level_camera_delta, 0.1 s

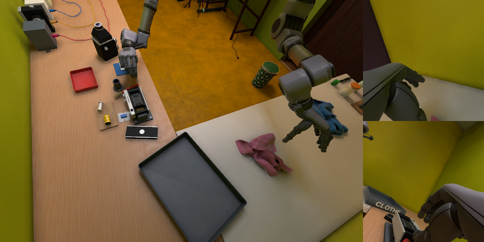R -157 592 567, 19 64 -74, 4 -76 -65, 23, tips 15 28 125, 22 66 125, 5 65 125, -11 40 66, -27 38 60. L 490 485 206, 4 87 -50, -94 20 27, 96, tips 15 12 123, 26 -105 124, 5 -106 125, -16 -106 122, -40 -102 103. Base. Camera 694, 10 87 48, 99 -11 0

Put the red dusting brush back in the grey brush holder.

R499519498499502498501t500500500i500501499m500500500r500500500l500500499 L500500500 B500500500
